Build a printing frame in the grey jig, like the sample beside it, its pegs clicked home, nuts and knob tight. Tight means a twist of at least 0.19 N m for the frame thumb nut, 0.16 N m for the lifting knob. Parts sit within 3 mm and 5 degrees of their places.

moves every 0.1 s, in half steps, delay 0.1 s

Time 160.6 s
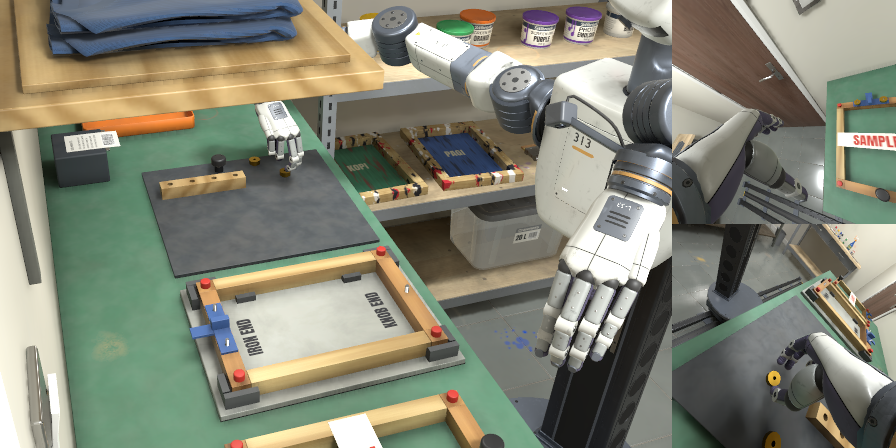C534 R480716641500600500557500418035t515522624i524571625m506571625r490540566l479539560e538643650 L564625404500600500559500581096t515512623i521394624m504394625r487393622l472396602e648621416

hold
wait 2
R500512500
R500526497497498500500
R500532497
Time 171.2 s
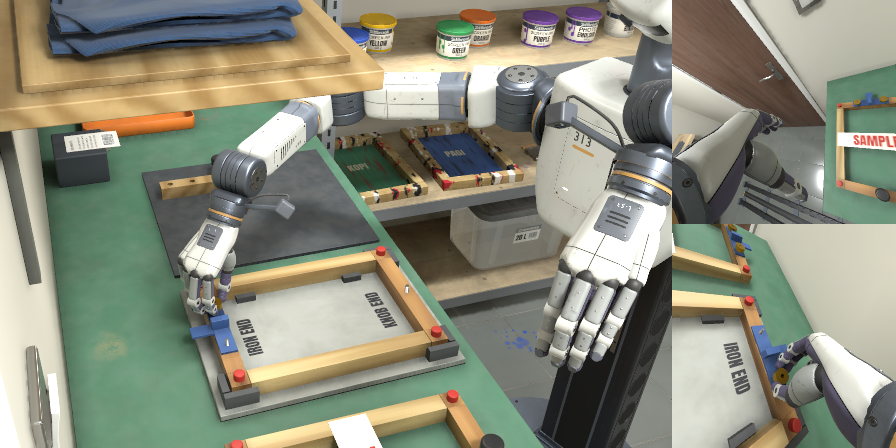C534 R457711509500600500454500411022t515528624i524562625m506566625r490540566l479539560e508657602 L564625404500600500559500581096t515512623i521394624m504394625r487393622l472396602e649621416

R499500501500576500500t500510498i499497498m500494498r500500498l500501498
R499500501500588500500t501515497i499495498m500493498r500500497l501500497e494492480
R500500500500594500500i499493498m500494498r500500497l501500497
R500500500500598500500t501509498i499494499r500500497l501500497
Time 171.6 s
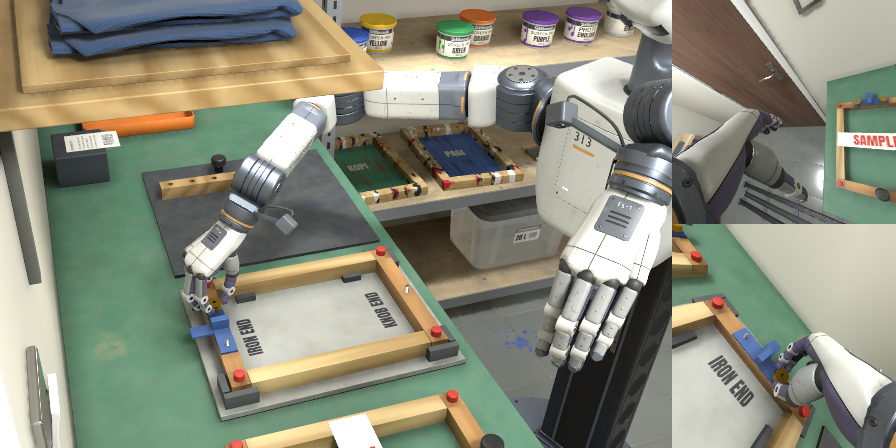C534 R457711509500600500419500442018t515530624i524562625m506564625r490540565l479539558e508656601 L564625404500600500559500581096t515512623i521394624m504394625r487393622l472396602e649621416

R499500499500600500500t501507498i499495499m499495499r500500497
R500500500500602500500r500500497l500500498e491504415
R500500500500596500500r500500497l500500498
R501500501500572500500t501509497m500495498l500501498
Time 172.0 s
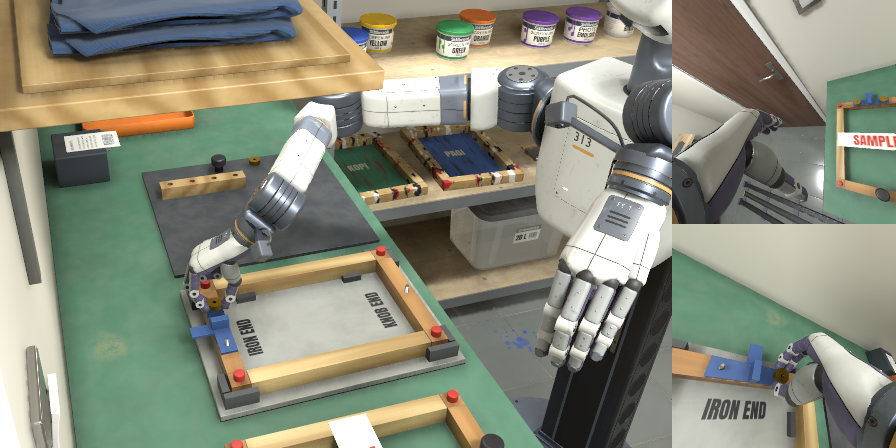C534 R457711509500600499400500507018t515530624i524561625m506564625r490540561l479539555e506657588 L564625404500600500559500581096t515512623i521394624m504394625r487393622l472396602e649621416

R501500501501548499500t501508498i499496498m500496498r500501497l500501498
R501500501501536499500
R501500501501534499500l500501499
R501500501500534500500i499496499r499501499l500501499
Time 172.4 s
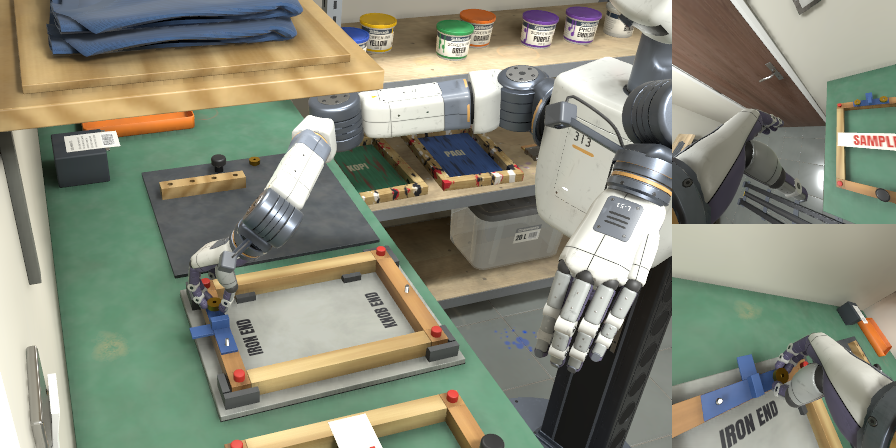C534 R457711509500600499412500547018t515530624i524561625m506564625r490541558l479540552e506658577 L564625403500600500559500581096t515512623i521394624m504394625r487393622l472396602e649621416

R500500500500538500500
R500498500500560500500e508498435
R501498499500576500500t500506499i499497499m500497499r500501499l500501500
R501500499501554501500t500502500i500499500m500499500r501500500l500501500
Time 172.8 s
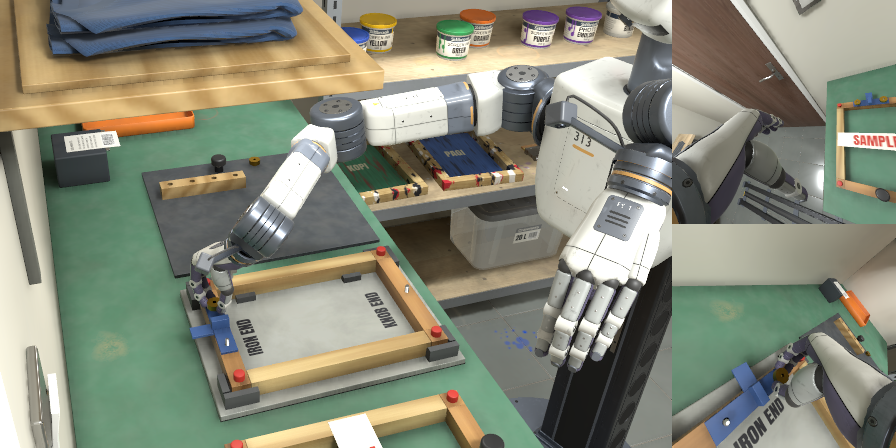C534 R456711509500600499430501572018t515530624i524561625m506564625r490541557l478541551e507658568 L564625404500600500559500581096t515512623i521394624m504394625r487393622l472396602e649621416

R503500500501512499500t500499500i500501500m500501500l500499500
R501500501500458500500t500496500i500503500m500503500r500499500l500499500
R500500503500420500500
R500500503500402500500i500502500e485492603
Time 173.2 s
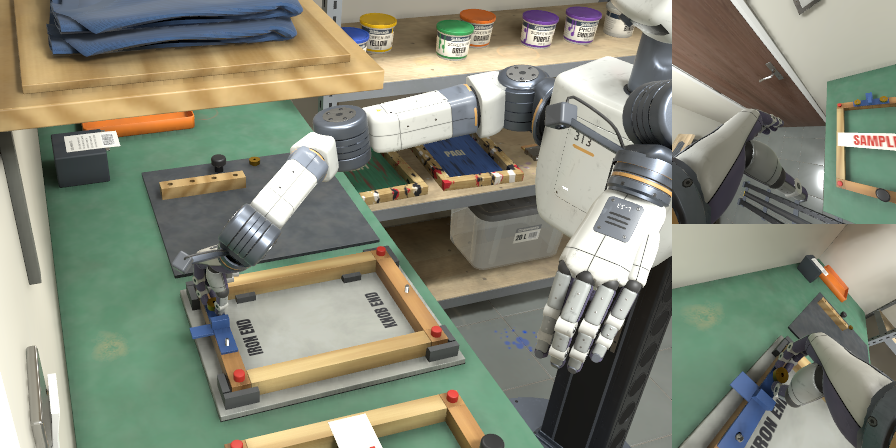C534 R457711509500600500440500580022t515528624i524564625m506566625r491541557l478541551e508659564 L564625403500600500559500581096t515512623i521394624m504394625r487393622l472396602e649621416

R500498500500400500500i500502500r500500502l501500501
R501500499500398500500i500503500r500500505l501500503e496486600
R500500500500400500500r500499505l500499503
R500500500499400499500t500499500m500501500l500499505
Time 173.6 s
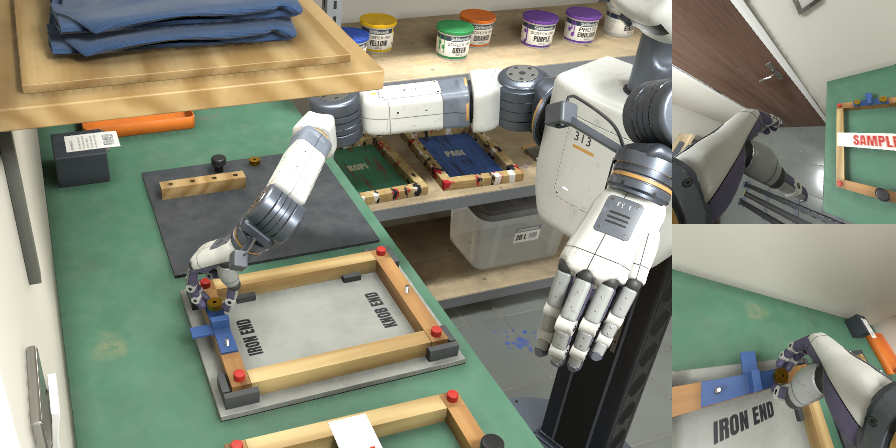C534 R457711509500600500403500523026t515526624i524567625m506568625r490541559l478541553e506657583 L564625404500600500559500581096t515512623i521394624m504394625r487393622l472396602e649621416

R500498500497408500500r500500502
R499498501497442500500r500500502l501499504
Rr500500502
Rr500500502
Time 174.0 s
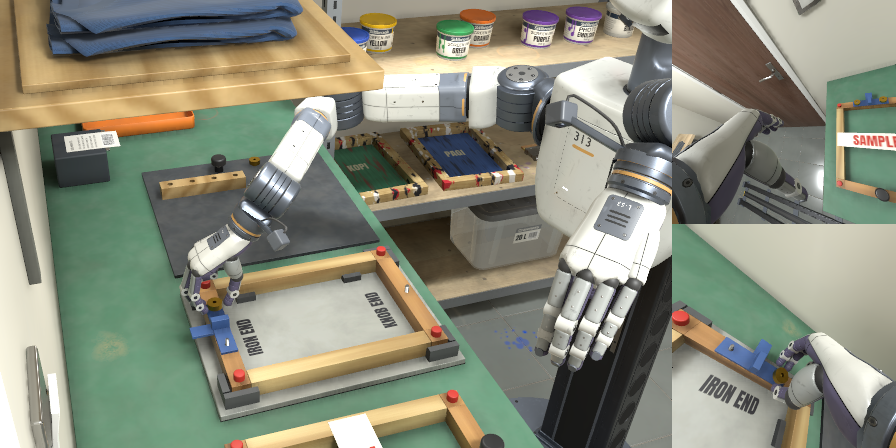C534 R457711509500600500407500464028t515525624i524568625m506569625r490540563l478539558e507656597 L564625404500600500559500581096t515512623i521394624m504394625r487393622l472396602e649621416

Rr500500502l500500501
hold
R500500500500476500500e503494514
R500502500500440500500
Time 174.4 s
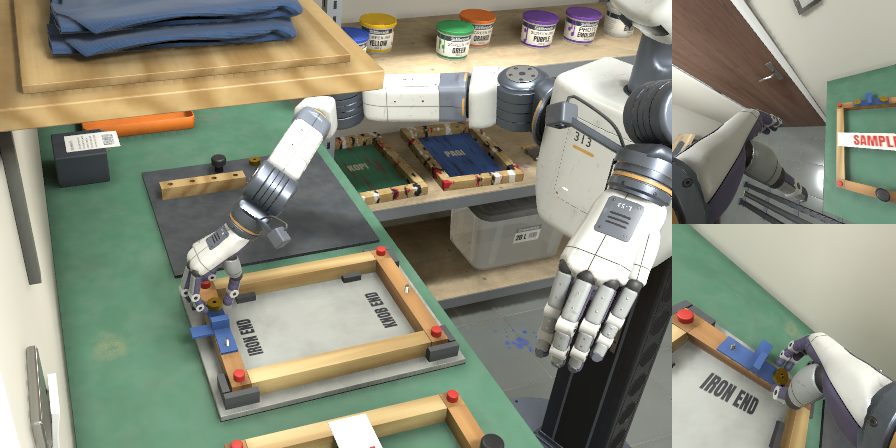C534 R457711509500600500407500463028t515525624i524568625m506569625r490540565l479539560e507656598 L564625403500600500559500581096t515512623i521394624m504394625r487393622l472396602e649621416

R499500501500418500500t500504500i500496500m500495500e504488527
R499500501499414501500
R499498499497422500500t500504500i500496500m500495500
R499500499497452500500t500499500i500495500m500495500
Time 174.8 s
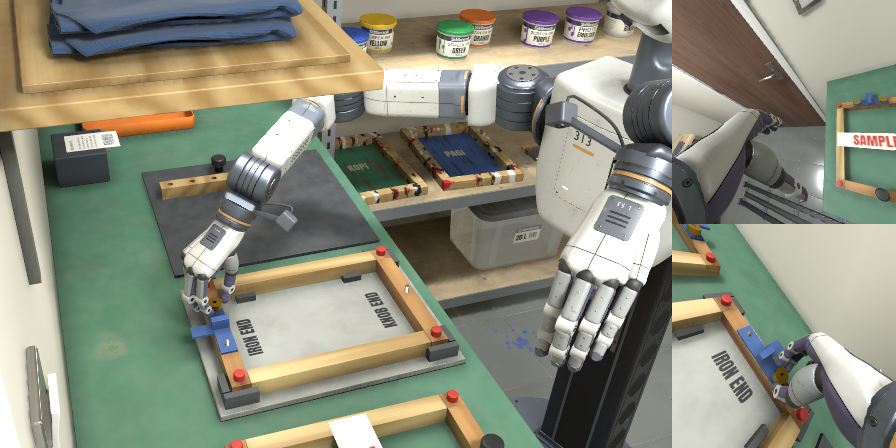C534 R457711509500600500436501424022t515528624i524565625m506565625r490540566l479539560e508654602 L564625404500600500559500581096t515512623i521394624m504394625r487393622l472396602e649621416

R499500499500486500500m501500500
R501500499501526501500t500501500i499500500m501500500e499486501
R503500500500558500500t501508498i499499499m500498499l500500499
R501500501500578500500t501513497i499497499m499495498r500500497l501500497e497480494
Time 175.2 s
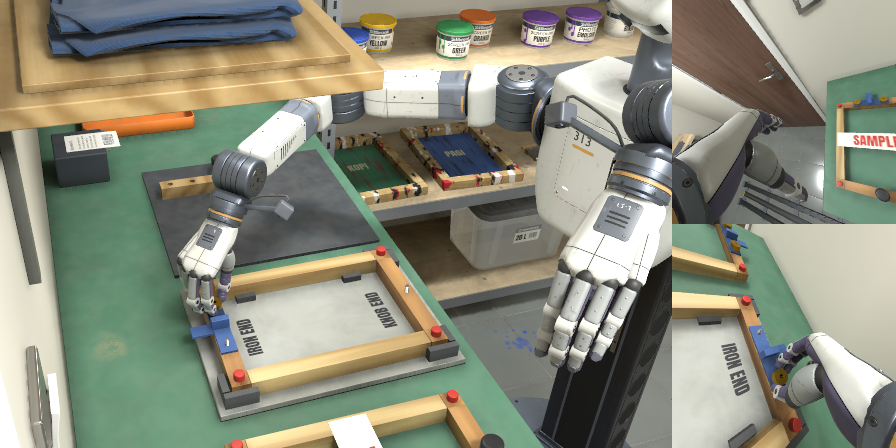C534 R457711509500600500447500415021t515526624i524562626m507563625r490540566l479539560e508654602 L564625403500600500559500581096t515512623i521394624m504394625r487393622l472396602e649621416

R500500500500588500500t502513497i499495499m499494498
R499500499500594500500t502513497i499494498m500493497r500500497l501501497
R499500499500598500500i499493498m500493497r500500497l501500497
R499500499500600500500r500500497l500500498e490502428
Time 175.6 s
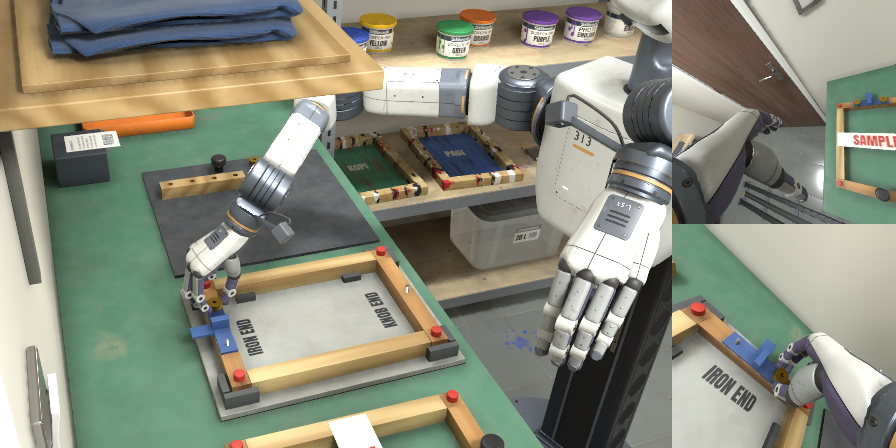C534 R457711509500600499409500459018t514529624i524563625m506562625r490540563l479539556e507652598 L564625404500600500559500581096t515512623i521394624m504394625r487393622l472396602e649621416

R501500499500602500500t502513496r500500497l500500498
R501498499503602500500r500500497l500500498
R501500499501602499500
R501500499501602499500r499501498l500501498e508508395
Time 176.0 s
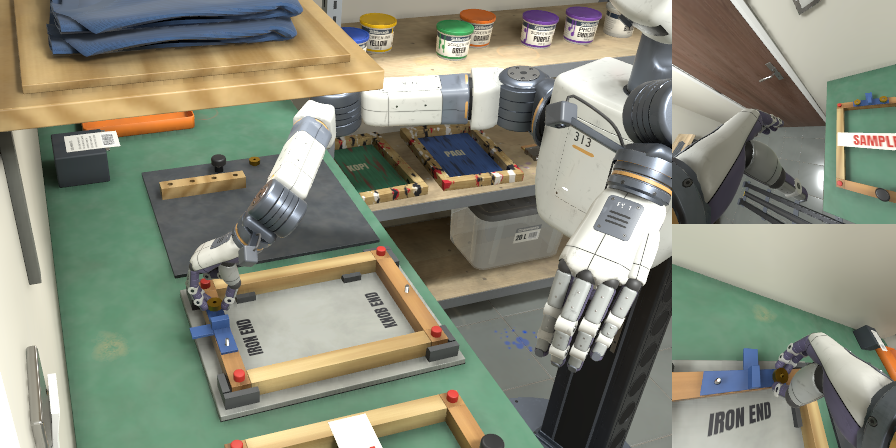C534 R457711509500600499404500528018t514529624i524562625m506562625r491540559l479539553e505654582 L564625404500600500559500581096t515512623i521394624m504394625r487393622l472396602e649621416

R501498499501602499500
R501498499501586499500t502508498i499496499m500496499
R501500499501550499500t500501500i500499500m500499500r501499501l500499501
R501500499500502500500t500498500i500502500m500501500
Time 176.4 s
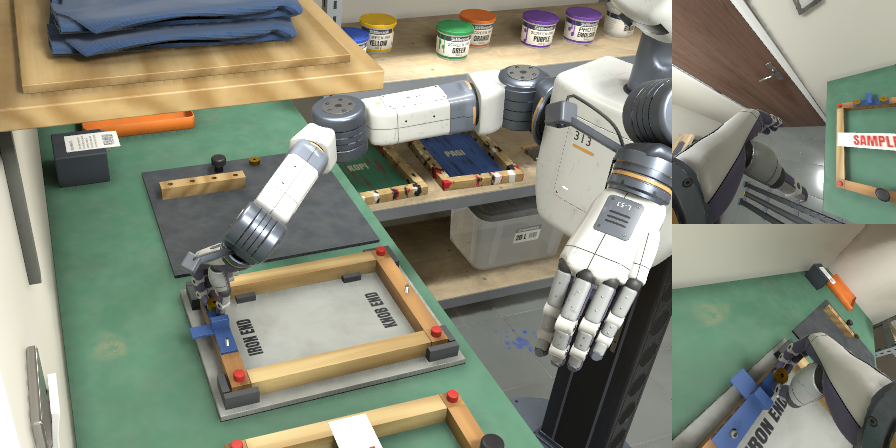C534 R456711509499600499443500582018t514529624i524562625m506563625r490540557l479540552e508656563 L564625403500600500559500581096t515512623i521394624m504394625r487393622l472396602e649621416

R500500500500450500500t500496500i500504500m500503500
R501500501500416500500m500503499e482486584
R501500501500402500500t500499500
R500500500499400499500i500502500m500502500
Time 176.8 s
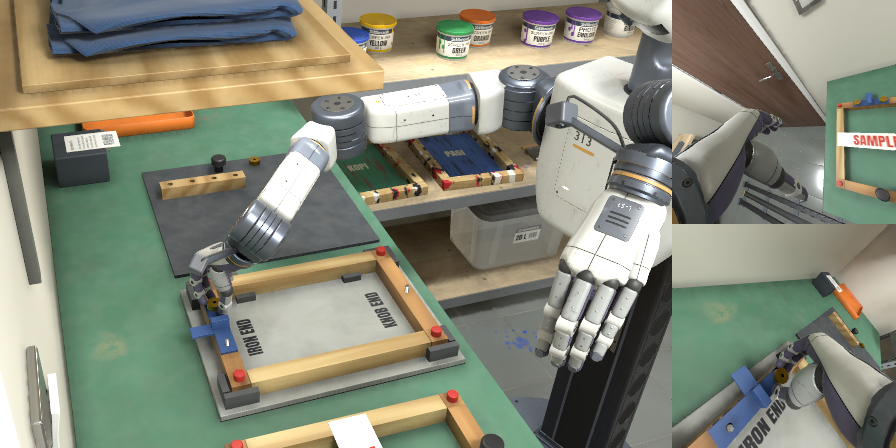C534 R456711509499600500425500566025t514526624i524566625m506566625r491539558l479539553e506655569 L564625404500600500559500581096t515512623i521394624m504394625r487393622l472396602e649621416

R500500500499400499500t501500500r500500502l500500503
R501500501500400500500r499501505e503490593
R501500501500400500500m500501500r499500504
R500500500499400499500l500500502
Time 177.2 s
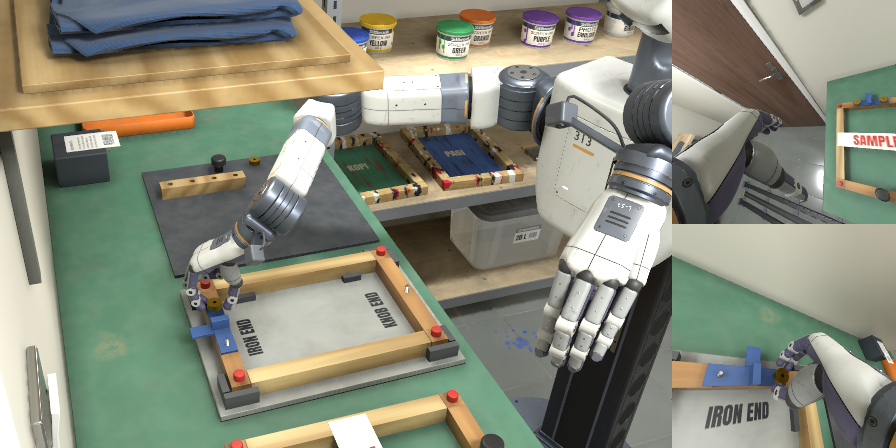C534 R457711509500600500400500501027t514526624i524568626m506568625r491539561l478539555e506653589 L564625404500600500559500581096t515512623i521394624m504394625r487393622l472396602e649621416

R497500500499400499500r500500502
R497500500497402500500t501504500i500494500m500495500r500501504l501500504e506480540
R497500500497414500500r500501503
R496498501497422500500i500494500m500495500
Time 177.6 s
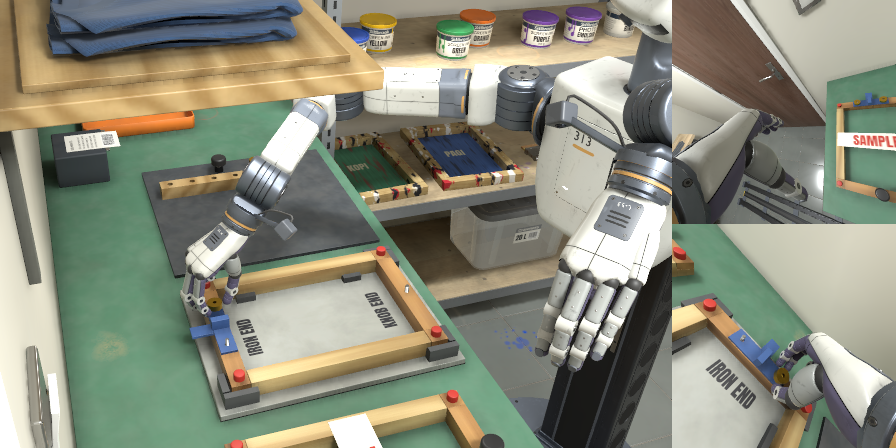C534 R457712509501600501423501436026t515526624i524567626m506567625r490540564l478539558e507651601 L564625404500600500559500581096t515512623i521394624m504394625r487393622l472396602e649621416

R497498500499444499500t500498501i500494500m500499500
Ri500494500
R500500500500512500500t500505499i499498499m500497499l500500499
R501502501500546500500t500510497i499496498m500495498r500500497l500500498e499476501
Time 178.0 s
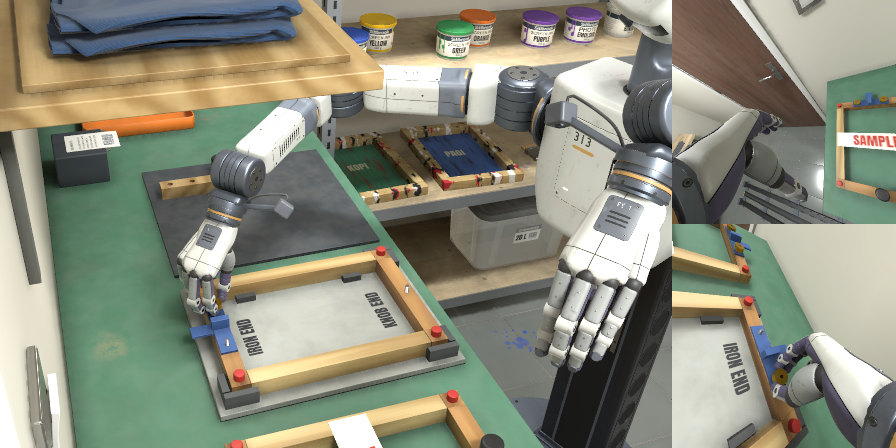C534 R457711509501600500453500412021t515526625i524560626m506564626r490540566l479539560e507652601 L564625404500600500559500581096t515512623i521394624m504394625r487393622l472396602e649621416

R501500501500568500500t500507498i499497498m500497499l500500497
R500500500501580501500t501506498i499496498m500496498r500500497
R500500500500588500500t501507498i499495498m500494498r500500497l501501497
R500500500500594500500t502509498i499494498r500500497
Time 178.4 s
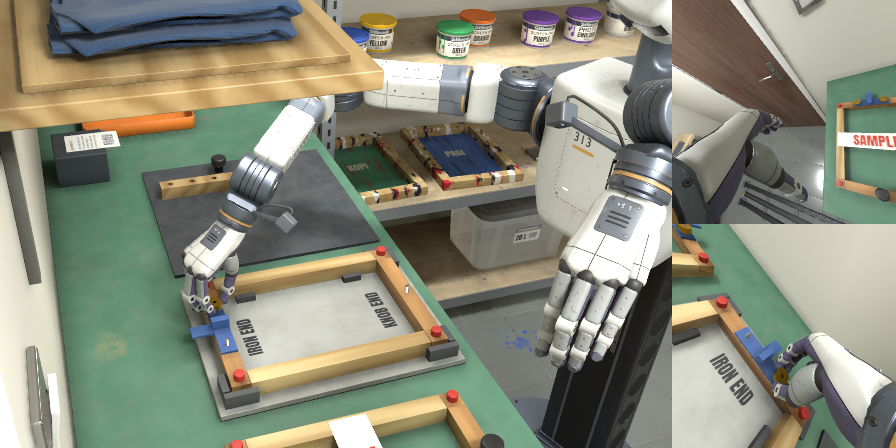C534 R457711509501600500422500437018t515529624i524561625m506564625r490540563l479539557e507648600 L564625403500600500559500581096t515512623i521394624m504394625r487393622l472396602e649621416

R500498500500598500500t502511497m499493497r500500497l501501498e490496436
R500498500500602500500t502512497i498493498r500500497l500500498
R500498500500602500500l500500498
R500498500501602499500r500501497l500500498
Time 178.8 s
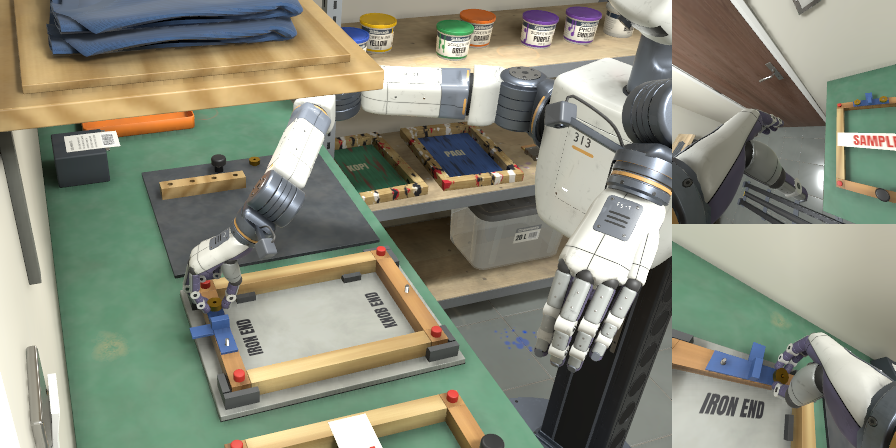C534 R456712509500600499400500500017t515529624i524560625m506563625r490540560l479540554e505648589 L564625404500600500559500581096t515512623i521394624m504394625r487393622l472396602e648621416

R503498500501602499500l500501498e505508404
R503498500500600500500
R503498500501598501500t501511497i499494498m500494498r499501499
R503498500501572499500t500505499i500497499m500497499
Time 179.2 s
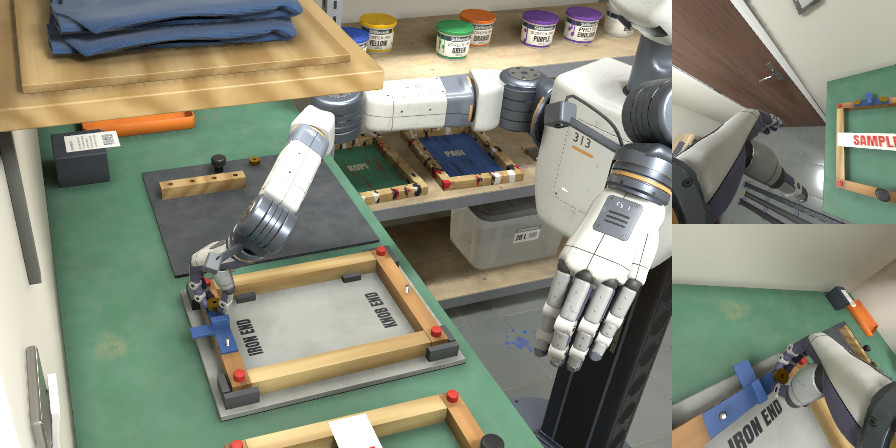C534 R456711509500600499425501566017t515529624i524560625m506563625r490541557l479541551e506650570 L563625404500600500559500581096t515512623i521394624m504394625r487393622l472396602e648621416

Rt500499500i500501500m500501500r500500501l500499501
R501500499500480500500t500497500i500502500m500502500
R501500499500432500500t500496500i499503500m500503500e486482565
R501500501500406500500t500497500
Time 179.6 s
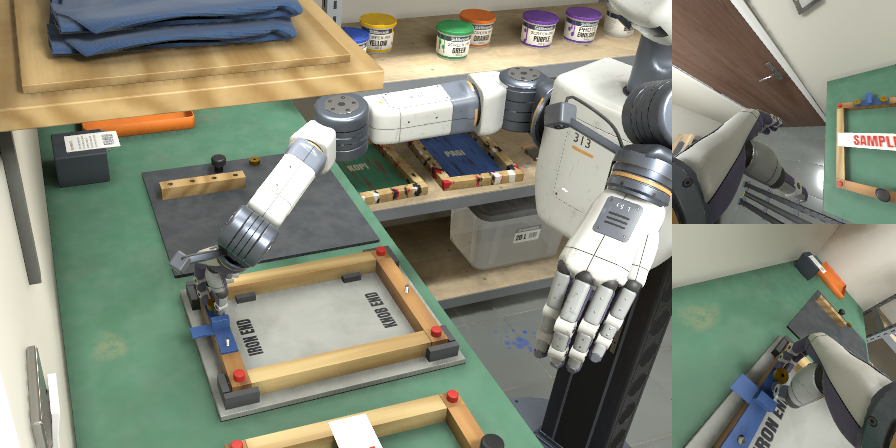C534 R456711509500600500444500583021t515528624i524563626m506565625r490541557l478540552e508652562 L564625403500600500559500581096t515512623i521394624m504394625r487393622l472396602e648621416

R500498503500400500500t500499500
R501502501500426500500
R500500500500466500500
hold
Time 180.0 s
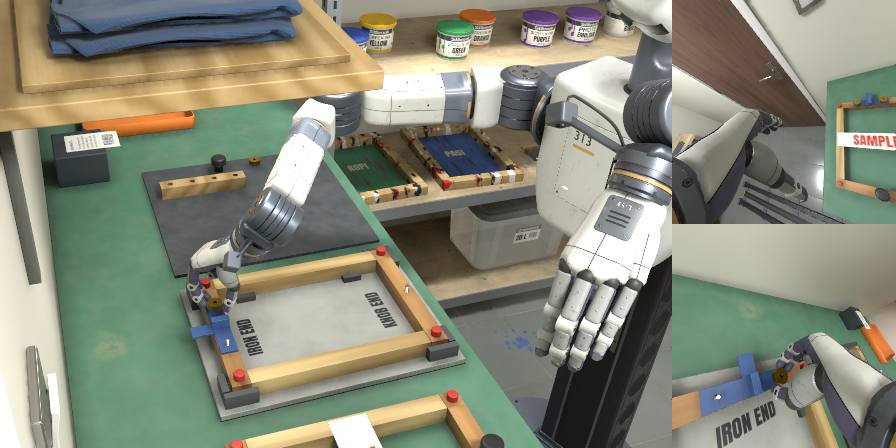C534 R457711509500600500406500535026t515525624i523565626m506567625r490541558l478540552e505649579 L564625404500600500559500581096t515512623i521394624m504394625r487393622l472396602e649621416

hold
hold
R499500501499462499500e500492537
R500500500499422499500
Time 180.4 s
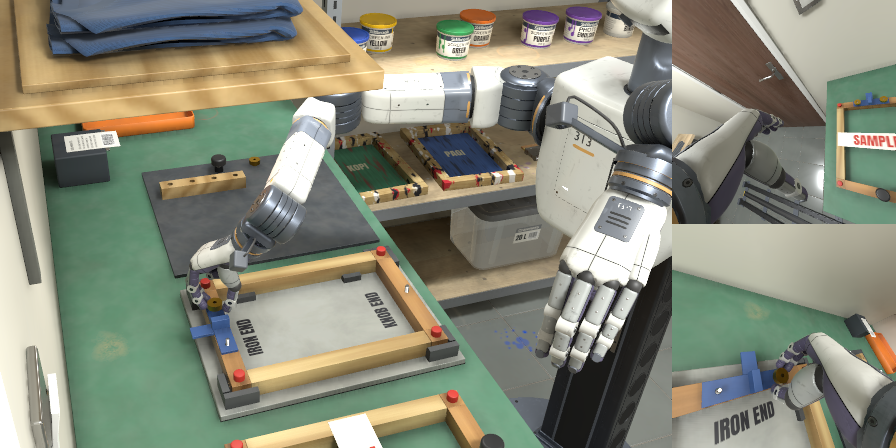C534 R457711509500600500405500532026t515525624i523565626m506567625r490541558l478540552e505649580 L564625403500600500559500581096t515512623i521394624m504394625r487393622l472396602e649621416

R500500503500400500500i500503500r500500502l501500502
R501500501499400501500m500501500r500500504l500500502e507494575
R500500500499400501500r500499503l500499505
R499498499497402500500t500504501i500495500m500495500r500499506l500499506e507490547
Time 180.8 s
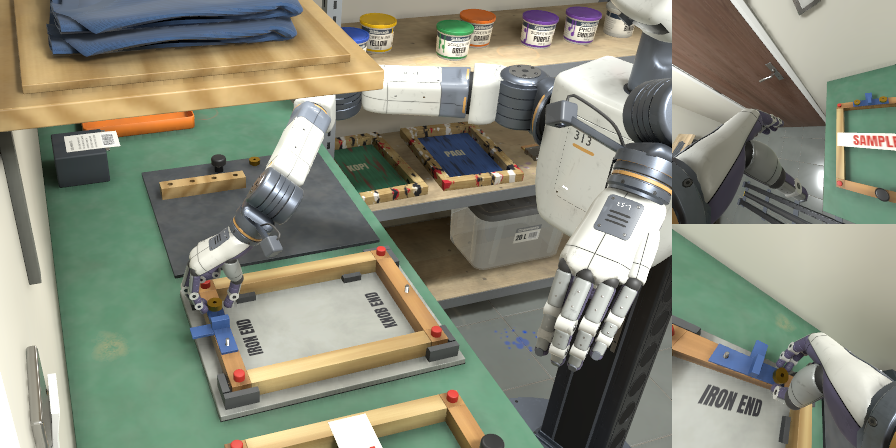C534 R457712509500600500404500472027t515525624i523567626m506567625r490541560l479540554e506648594 L564625404500600500559500581096t515512623i521394624m504394625r487393622l472396602e649621416

R499496499499410499500m500495500e506488528
R497496500497420500500t500505500i500494500m500495500
R500498500497434500500t500500499i500494500m500495500
R497500500499460501500t500505498i500497499m500498499
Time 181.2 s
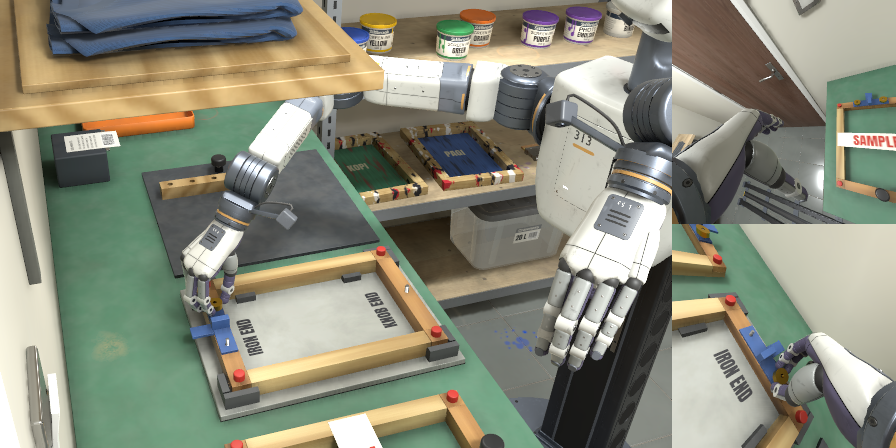C534 R457711509501600500438501421021t516528625i523563626m506563626r490540565l478539560e507647601 L564624404500600500559500581096t515512623i521394624m504394625r487393622l472396602e649620416

R500500500500492500500t500511497i499496498m500497498r500501498l501500498
R500500500500528500500t500517495i499494497m500496497r500500497
R500500500500556500500t500517496m500495498l501500497e497474497
R500500500500572500500i499493498r500500497
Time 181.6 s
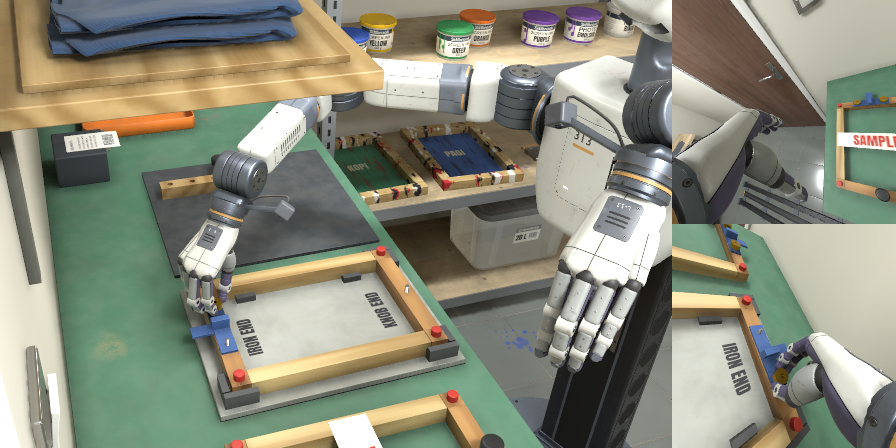C534 R457712509501600500446500416019t515529624i523562625m506562625r490540564l479539558e507648601 L564625404500600500559500581096t515512623i521394624m504394625r487393622l472396602e649620416

R500500500500580500500t502513497i499494498r500500497l501500497e494480475
R497500500500586500500t502510498i499495499m500495498r500500497
R497500500500592500500r500500497l500500498
R500500500500598500500l500500498e491498432
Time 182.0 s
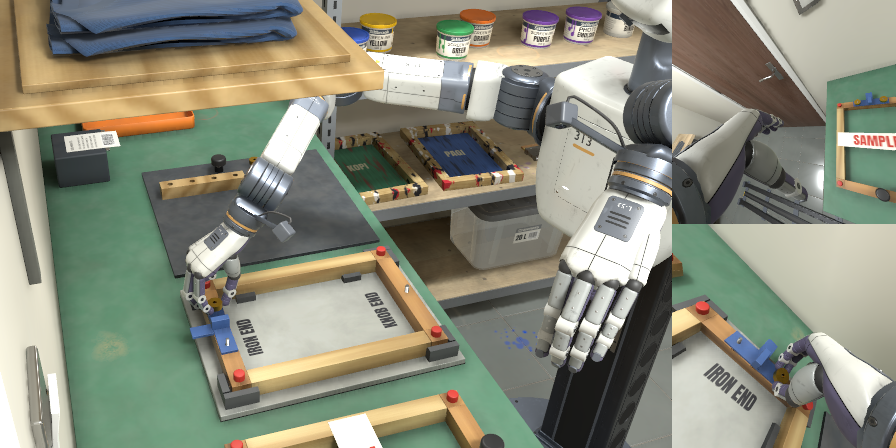C534 R457711509501600500410500456018t515529624i524562625m506563625r491540560l480539555e506643597 L564625403500600500559500581096t515512623i521394624m504394625r487393622l472396602e649621416

R500500500500602500500r499501498l500500498
R500500500501602501500e497502410
R500500500503600500500
R500500500501600499500t502512497m499494498r500501499l500501499
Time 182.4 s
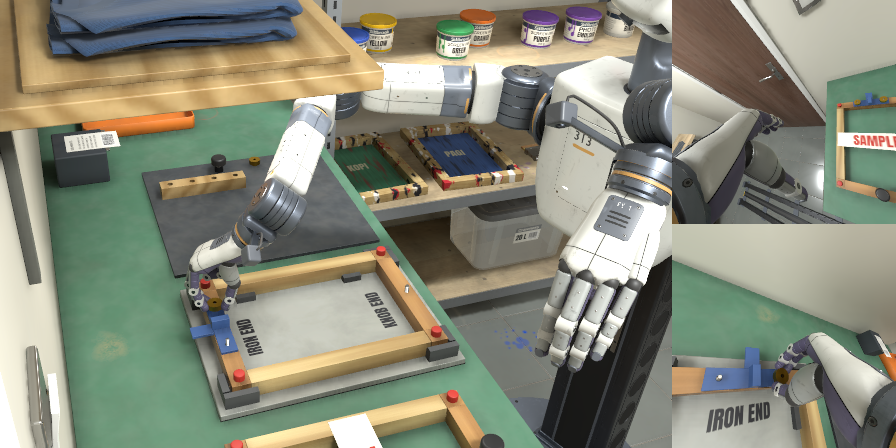C534 R457711509500600499403500524018t515529625i524562626m506563625r490541558l479539553e505644582 L564625403500600500559500581096t515512623i521394624m504394625r487393622l472396602e649621416

R500500500500602500500t502510497m500495498e514516404
R501500501500594500500t502508498i499496499m500496499
R503500500501560499500t501502500i500499500m500499500
R503500500501518499500t500499500i500501500m500501500r500499501l500499501
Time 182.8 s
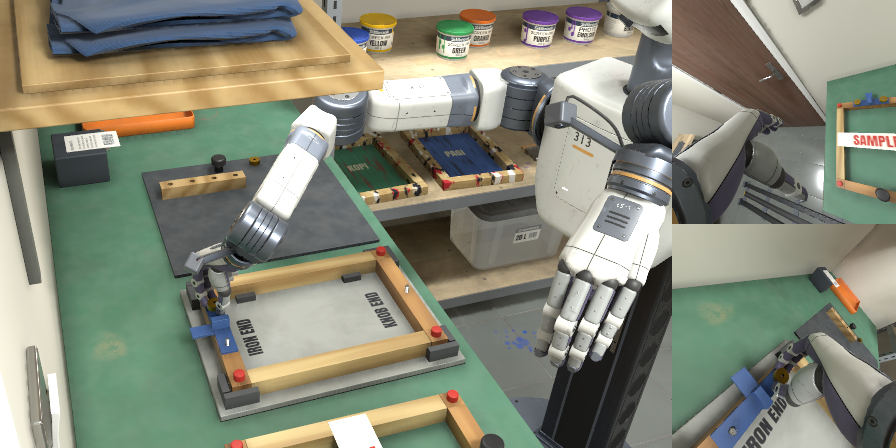C534 R456711509499600499441500580018t515529624i524562626m506563625r490541557l479540552e507647563 L564625404500600500559500581096t515512623i521394624m504394625r487393622l472396602e649621416

R500500500500464500500t500497500i500503500m500503500
R499500501500422500500t500495500i500504500m500504500e483478576
R500500503500400500500
R501500501500398500500t500498500i500504500r500500502l501500502
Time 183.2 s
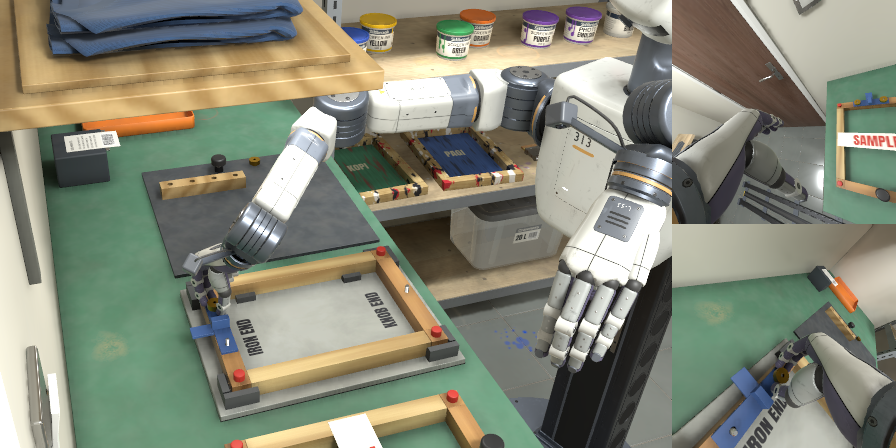C534 R456712509500600500429500571025t515526625i524565626m506567626r490540558l478539553e506646566 L564625403500600500559500581096t515512623i521394624m504394625r487393622l472396602e649621416

R500500500499400501500r500500504l501500503e495486593
R499498499499398501500t500501500i500501500r500499503l501499503
R500500500499400499500r500500502l500499502
R501500501499400499500r500500502l500500502
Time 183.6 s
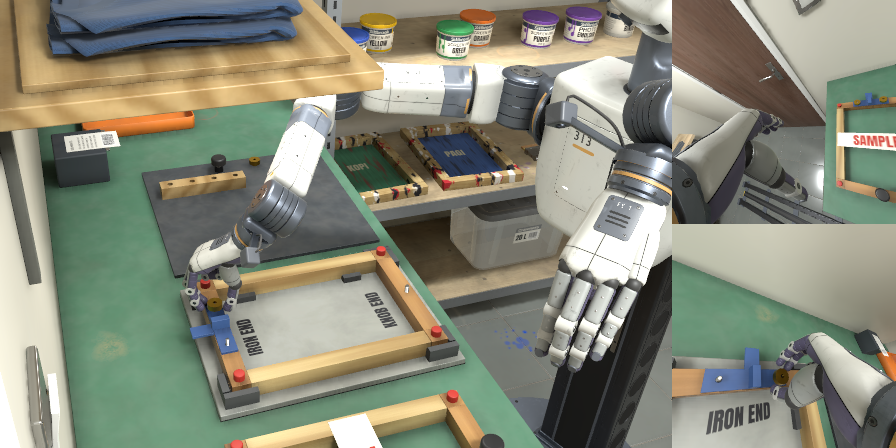C534 R457712509500600500400500507029t515524625i524569626m506569626r490540561l479539556e505643585 L564625403500600500559500581096t515512623i521394624m504394625r487393622l472396602e649621416

R500500500497404500500r500500502l500500502e510500564
R499500501499408501500t500503500i500495500m500496500r500500504l500501503e509490545 Le500500500
R497498500499418501500t500506500i500492500m500494500
R497498500497426500500i499492499m500494499
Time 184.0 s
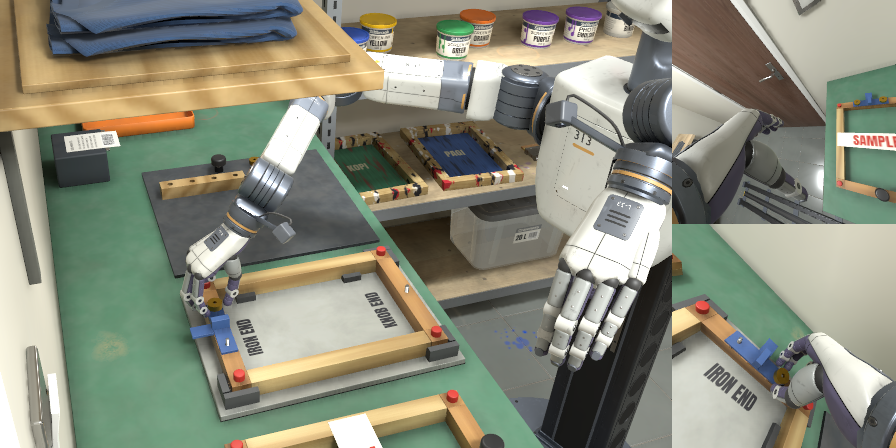C534 R457712509500600500418501442027t515526625i524567626m506568626r490540564l479539558e506643598 L564625404500600500559500581096t515512623i521394624m504394625r487393622l472396602e649621416

R497498500499432499500t500500499i499492499m500494499
R497500500500454500500t500503499i499496499m500498499
R500500500t500510497i499495498m500496498r500500499l501500499
R501500501500516500500t500516496i499493498m500496498r500500497l501500497
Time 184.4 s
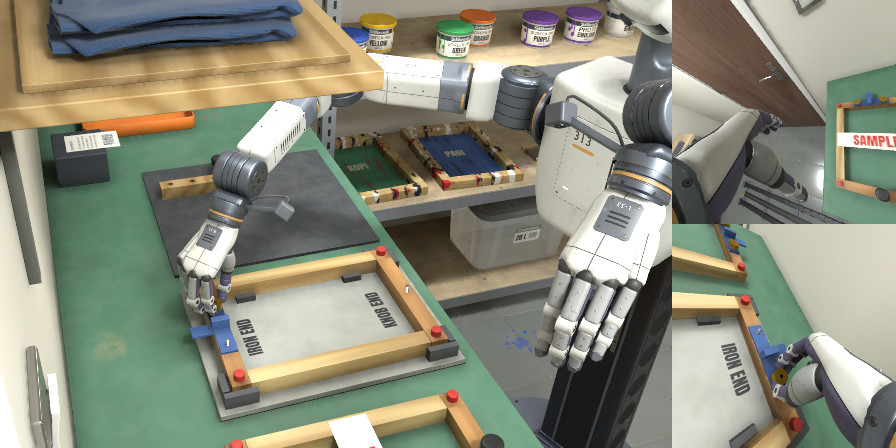C534 R456712509501600500451500413020t516527625i524561626m506562626r490540566l478539560e507645600 L564625404500600500559500581096t515512623i521394624m504394625r487393622l472396602e649621416

R501500501500548500500t500513497i499494498
R500498500500566500500t500511497r500500497l501500497
R500500500500576500500r500500497
R500500500500584500500t502510498r500500497l500500498
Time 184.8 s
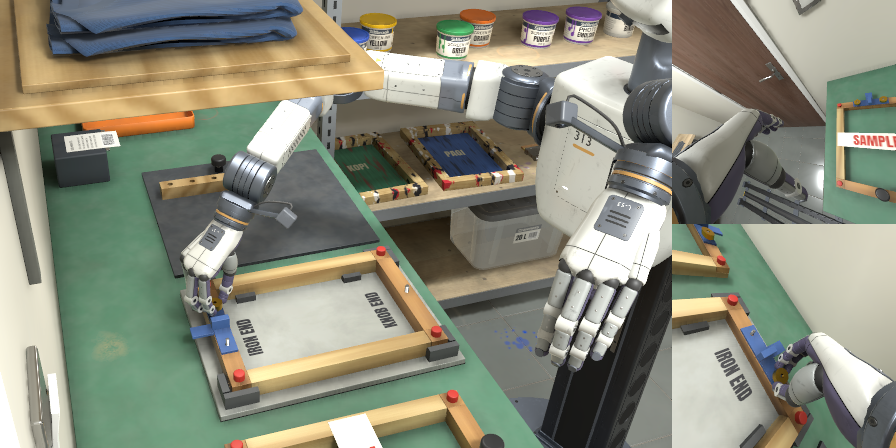C534 R457712509501600500431500427018t514529624i524561626m506563625r491540563l479539557e507643600 L564625404500600500559500581096t515512623i521394624m504394625r487393622l472396602e649621416

R500500500500590500500
R500500500500596500500t503510498r500500497l500500498
R500500500500600500500t503512497i499493498m499494498l500501498e493494422
R500500500500602500500t503513496i498492497l500501498
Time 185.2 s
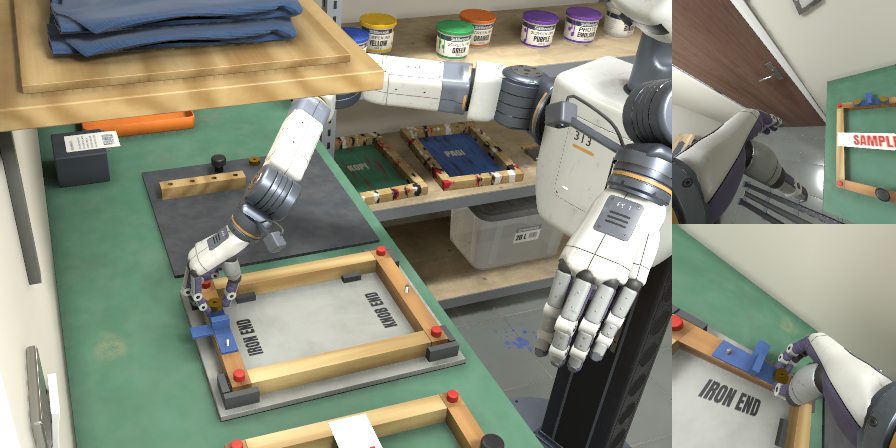C534 R457712509501600499402501481018t514529624i524561626m506563625r491540560l479540554e505643592 L564625404500600500559500581096t515512623i521394624m504394625r487393622l472396602e649621416

R501498499501600501500t503515495i498491497m500493497r499501498l500501498
R501498499500600500500t503515496
R501498499501602499500r500501499l500501499e511516398
R501498499501600499500t502514496
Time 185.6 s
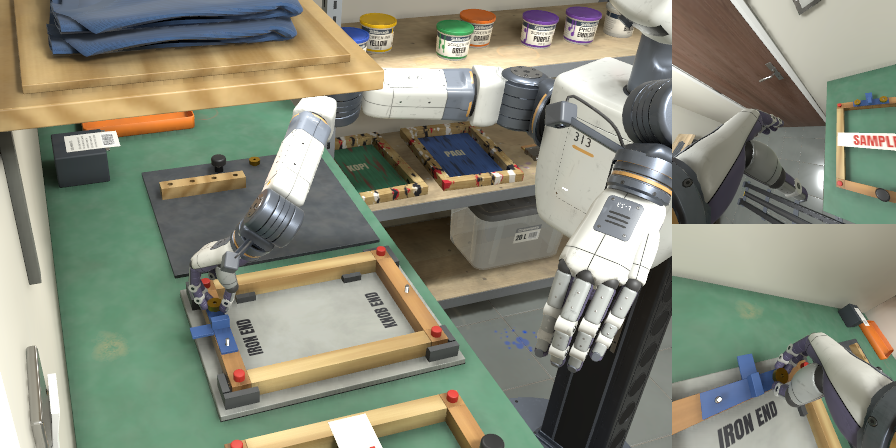C534 R457712509499600499413500550017t515530624i524561626m506562625r490540557l479541552e505644574 L564625404500600500559500581096t515512623i521394624m504394625r487393622l472396602e649621416

R501498499500576500500t501507498i499496499m500497499
R501500499500536500500t500499500i500501500m500501500l500499500
Rt500498500i500502500m500502500
Rt500496500i500504500m500504500
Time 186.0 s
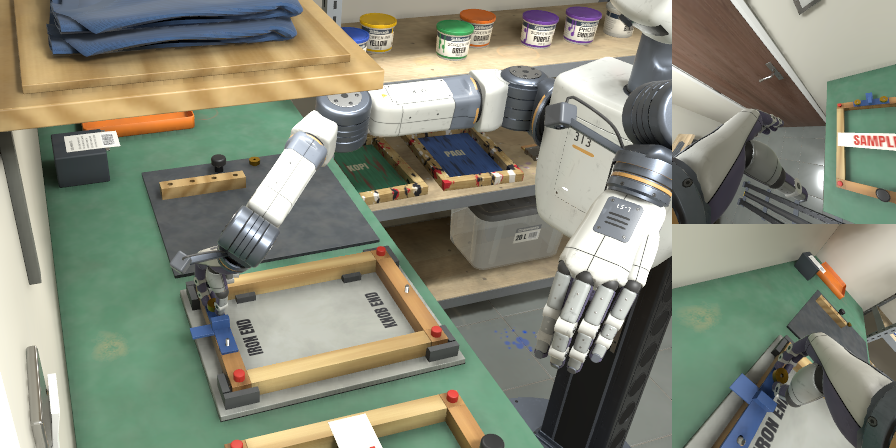C534 R457712509499600500449500586019t514529624i524562626m506564625r491541557l478541551e508647559 L564625403500600500559500581096t515512623i521394624m504394625r487393622l472396602e649621416

Rt500496500i500504500m500504500
Rt500498500
Ri500503500r500499502l500500502
R499500501500490500500t501500500r500499506l501499503
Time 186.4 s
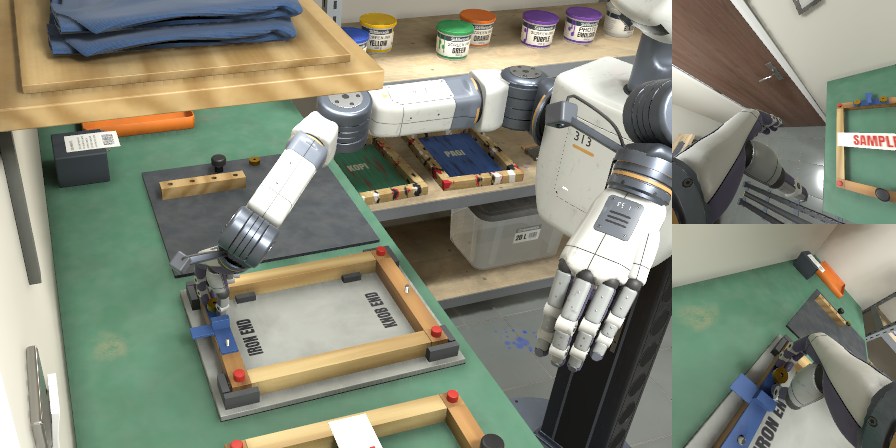C534 R457712509500600500449500586027t514525624i525567626m506568625r491541557l478540551e508647559 L564625404500600500559500581096t515512623i521394624m504394625r487393622l472396602e649621416

R499500501500456500500i499501500r500500505l501498504e489484542
R499500501500422500500r500500503l501499505
R501498501500404500500r500500502
R501500501500400500500r500500502l500500503e491480595
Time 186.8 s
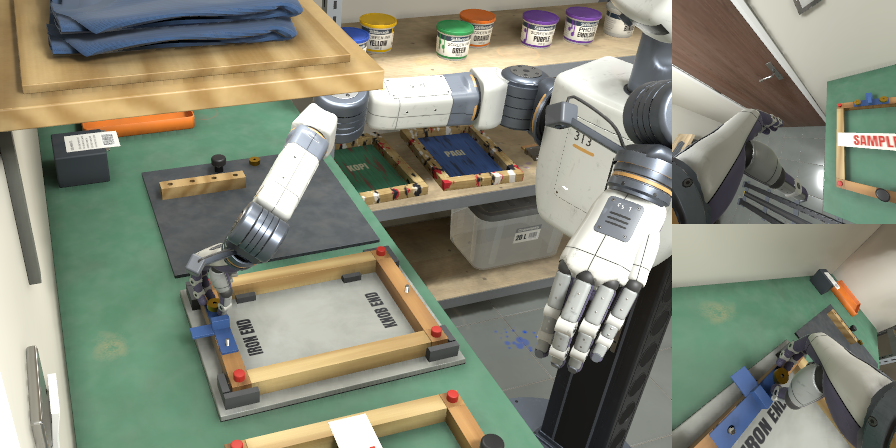C534 R456712509500600500427500569028t515525624i524569626m506568625r491540562l479539556e506645567 L564625403500600500559500581096t515512623i521394624m504394625r487393622l472396602e649621416

R500500500499400499500i500500499r500500502
R500500500499400499500r499500502
R500500500499400499500l500500501
R500500500499402501500r500500501e507498572
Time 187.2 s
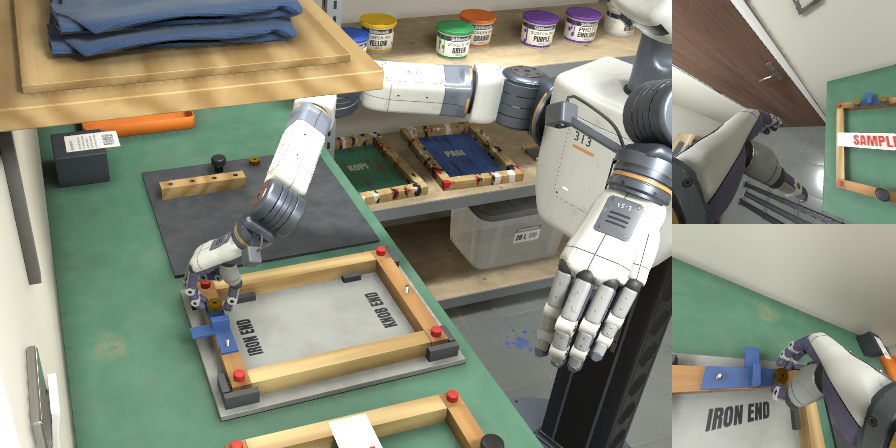C534 R457712509501600500400501505028t515525624i524568625m506568626r490540565l479539559e505642586 L564625403500600500559500581096t515512623i521394624m504394625r487393622l472396602e649621416

R500500500499406501500
R499500501497410500500t500503500i500498500m500496500e509492545
R497500500499418499500t500505500i500496500m500495500
R497498500499426499500m500494500
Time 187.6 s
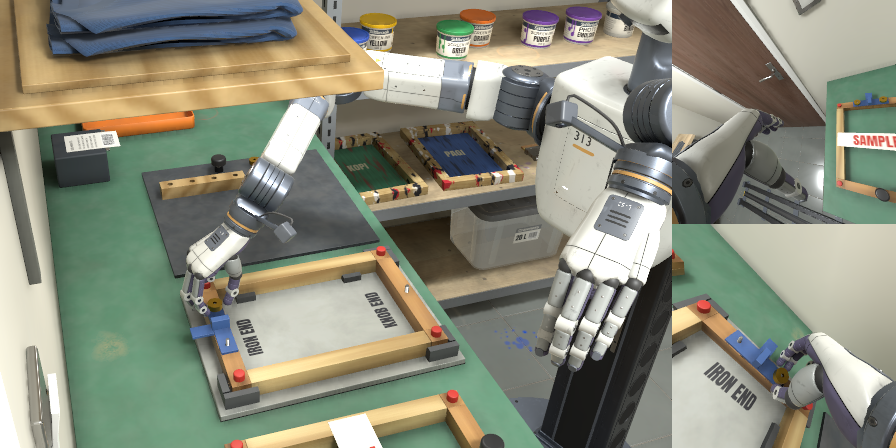C534 R457712509500600500419500441027t515526624i524568625m506567626r490540565l479539560e506642598 L564625404500600500559500581096t515512623i521394624m504394625r487393622l472396602e649621416

R499500499499434499500t500504500i500496500m500494499
R497500500499456501500t500499500i500496500m500499499
R497500500499484501500
R499500501500522500500i500496501
